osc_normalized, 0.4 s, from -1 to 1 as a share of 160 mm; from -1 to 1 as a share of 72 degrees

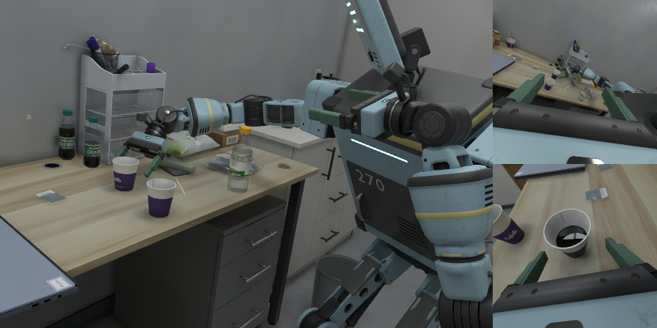R 538 -593 57, 69 42 -60, 52 -85 1, 110. L 410 62 408, 15 -99 -7, -95 -17 28, 110. Camera 1060 691 547, -57 -77 -30, -82 55 14

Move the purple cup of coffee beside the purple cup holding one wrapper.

[0.161, 0.108, -0.084, 0.000, 0.000, 0.000, -1.00, 0.000, 0.000, 0.000, 0.000, 0.000, 0.000, -1.00]
